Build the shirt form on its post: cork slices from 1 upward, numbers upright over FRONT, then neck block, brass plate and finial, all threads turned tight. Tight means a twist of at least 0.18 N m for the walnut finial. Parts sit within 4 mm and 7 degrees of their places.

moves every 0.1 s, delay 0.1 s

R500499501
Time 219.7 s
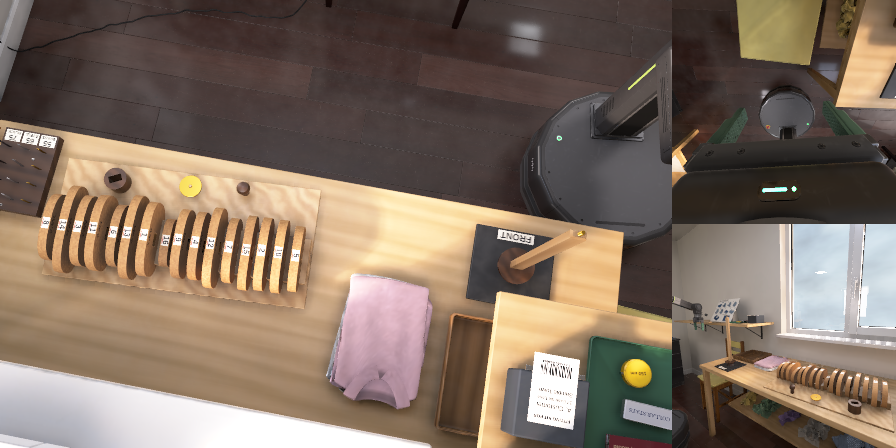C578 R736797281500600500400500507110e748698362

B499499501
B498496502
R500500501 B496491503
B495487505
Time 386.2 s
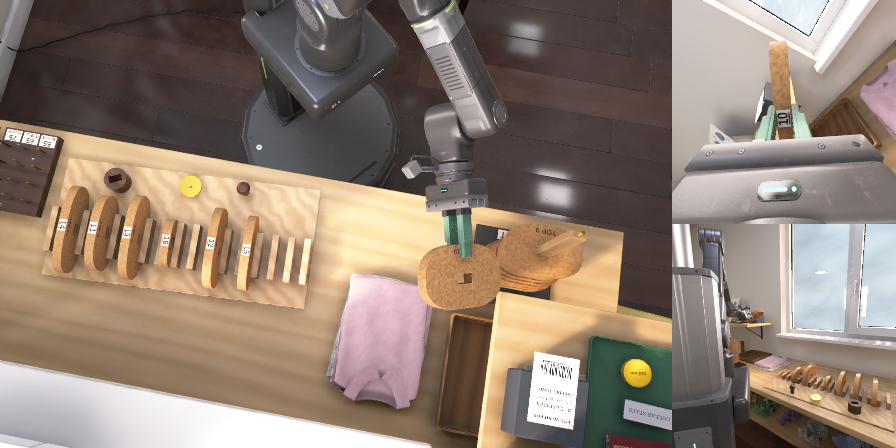C578 R564758291504513401456589510020e530676397

R548480512491508485500
R547483514492509485500
R546485515493510485500
R545488517495510485500
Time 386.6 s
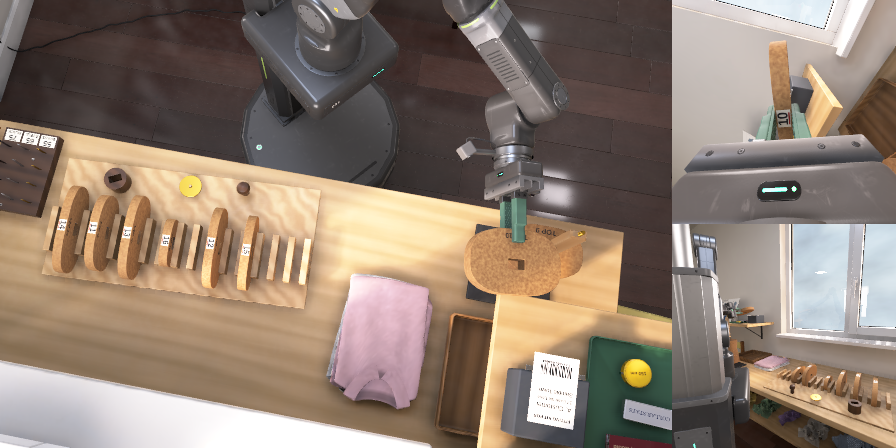C578 R583751295493503400475597504020e540679397

R545492518496510485500
R545497520496508486500
R544502521497505489500
R537508519499501495500
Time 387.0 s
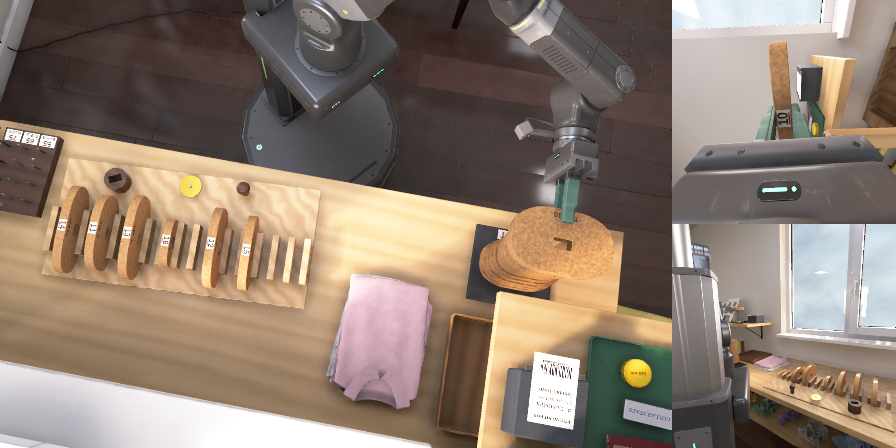C578 R603748303478500402497600500020e554686398

R527513515500497500500
R514514508
R504511503501499501500
R500506500
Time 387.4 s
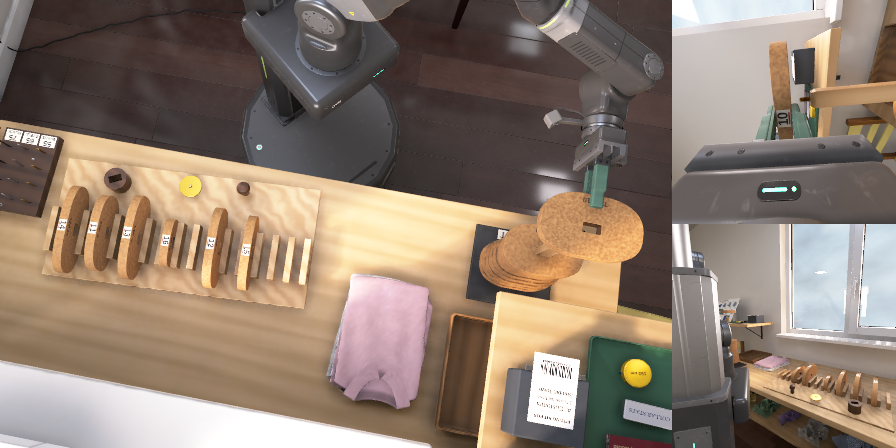C578 R616753309479500402501600500020e563692398

R498501500
hold
hold
hold
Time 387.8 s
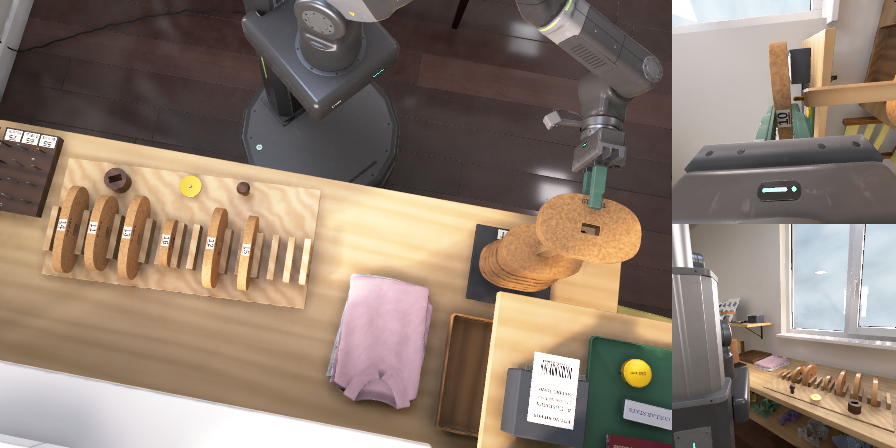C578 R616755309479501402500600501020e563692398

hold
R498499500
R497499500
hold
R498499500
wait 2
R499504501
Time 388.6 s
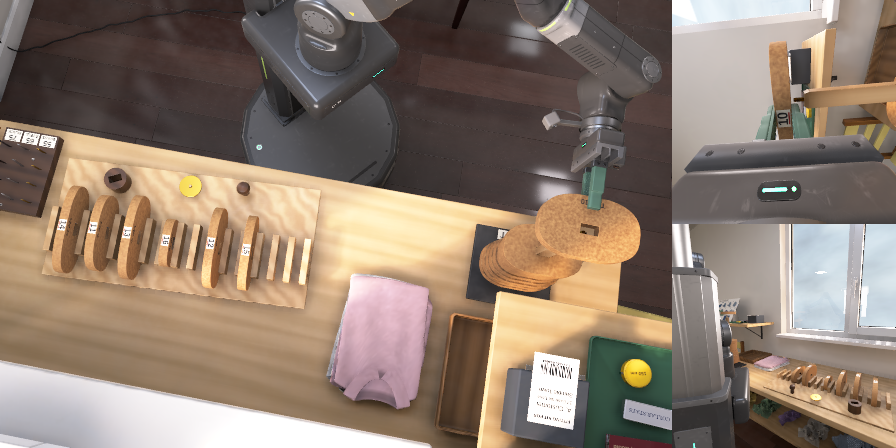C578 R615755309479501402500600501020e563692398

R500509501
R500512501
R499513501
R498511501
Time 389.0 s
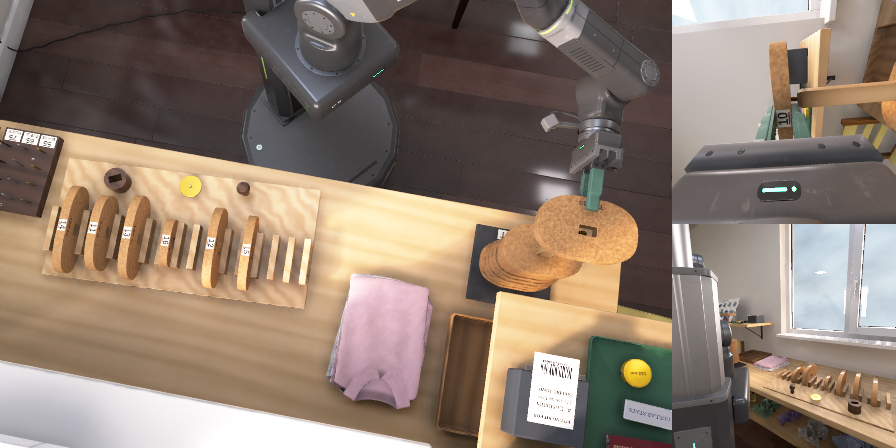C578 R616758309479501402500600501020e565693398

R498509500
R498510500
R499514500
R499523500
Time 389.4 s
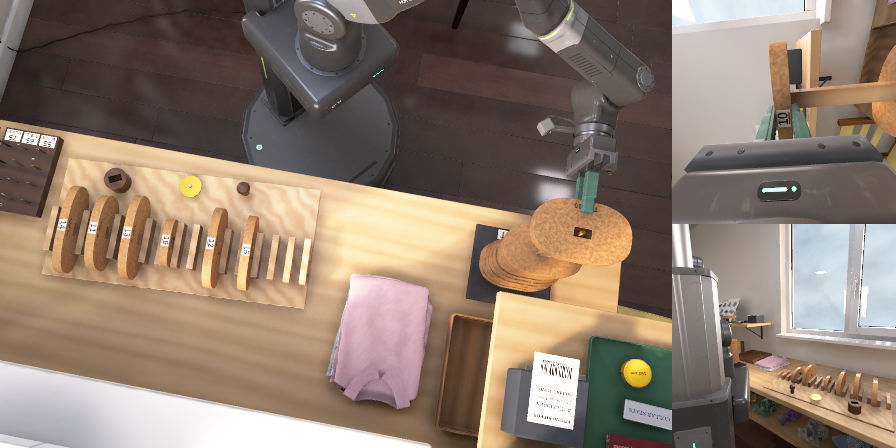C578 R616763309479501402500600501020e568696397

R499533501
R499542501
R499547500
R499548500
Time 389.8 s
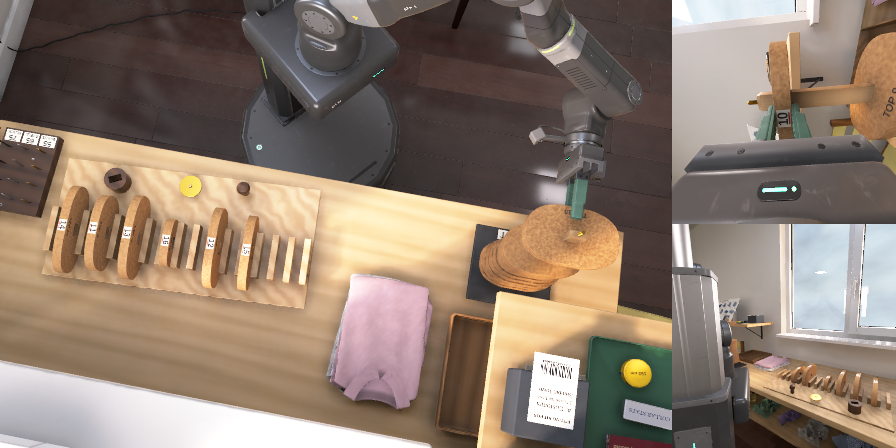C578 R616777310479501402500600501020e575703394

R499546500
R499538501500499500500
R499529501
R499519500
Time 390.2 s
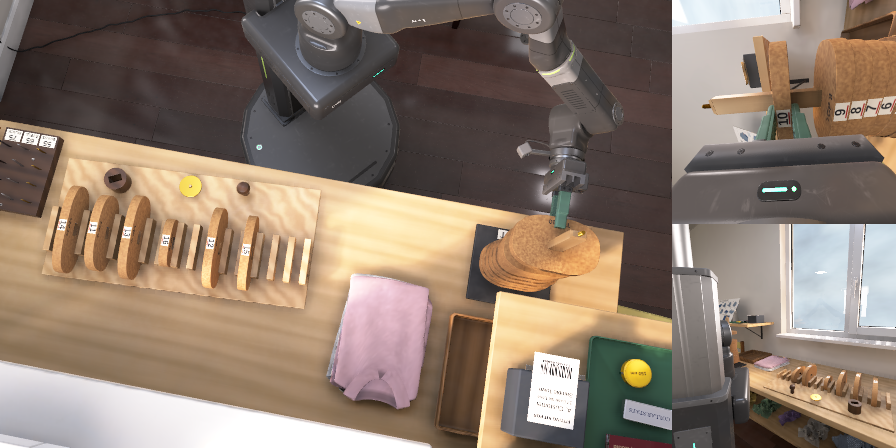C578 R616797309479500402500600500020e584716390

R499512500500500500510
R499505500500500500506
hold
hold
